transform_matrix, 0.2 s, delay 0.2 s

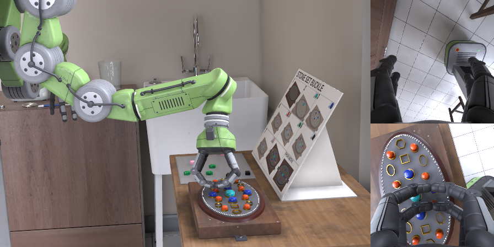R 343 -509 53, -25 -32 -91, -77 64 -2, 0, tips 18 -7 130, 18 5 130, -18 7 127, -18 -6 127. L 276 429 86, 0 0 -100, 0 -100 0, 126, tips 18 74 147, 18 -74 147, -18 -74 147, -18 74 147. Base. Camera -367 -1688 541, 46 86 -23, 87 -48 -4
right matrix: -0.592 -0.765 -0.253 0.343 -0.694 0.644 -0.323 -0.509 0.410 -0.016 -0.912 0.053; gripper: 0.000; thumb: 0.018 -0.007 0.130; index: 0.018 0.005 0.130; middle: -0.018 0.007 0.127; ring: -0.018 -0.006 0.127
left matrix: 1.000 0.000 0.000 0.276 0.000 -1.000 -0.002 0.429 0.000 0.002 -1.000 0.086; gripper: 0.126; thumb: 0.018 0.074 0.147; index: 0.018 -0.074 0.147; middle: -0.018 -0.074 0.147; ring: -0.018 0.074 0.147
base: 0.000 0.000 0.000

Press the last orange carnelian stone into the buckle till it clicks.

right matrix: -0.551 -0.794 -0.256 0.348 -0.721 0.608 -0.332 -0.491 0.420 0.002 -0.908 0.066; gripper: 0.017; thumb: 0.018 -0.018 0.131; index: 0.018 0.018 0.131; middle: -0.018 0.017 0.131; ring: -0.018 -0.018 0.130
left matrix: 1.000 0.000 -0.001 0.278 0.000 -1.000 0.000 0.426 -0.001 0.000 -1.000 0.087
